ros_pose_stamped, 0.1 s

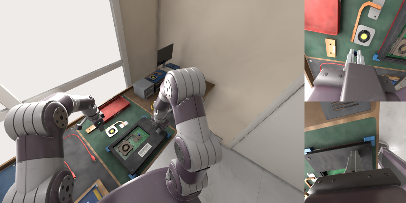R 343 -237 843, 0 0 -100, -92 -40 0, 0. L 492 83 872, 0 -1 -100, -92 -40 0, 11. Base. Camera 13 -35 1485, 64 -30 -71, -43 -91 0
right_pose: {position: {x: 0.3433, y: -0.2368, z: 0.8430}, orientation: {x: 0.836, y: -0.549, z: 0.000, w: 0.000}}
right_gripper: {position: 0.0000}
left_pose: {position: {x: 0.4920, y: 0.0834, z: 0.8716}, orientation: {x: 0.837, y: -0.548, z: 0.003, w: 0.002}}
left_gripper: {position: 0.0107}
base: {forward: 0.0000, left: 0.0000, turn_left: 0.000}

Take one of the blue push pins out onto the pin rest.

right_pose: {position: {x: 0.3433, y: -0.2357, z: 0.8353}, orientation: {x: 0.836, y: -0.549, z: 0.000, w: 0.000}}
left_pose: {position: {x: 0.5299, y: 0.1273, z: 0.8709}, orientation: {x: 0.837, y: -0.546, z: 0.005, w: -0.002}}
left_gripper: {position: 0.0001}
base: {forward: 0.0000, left: -0.0001, turn_left: 0.000}
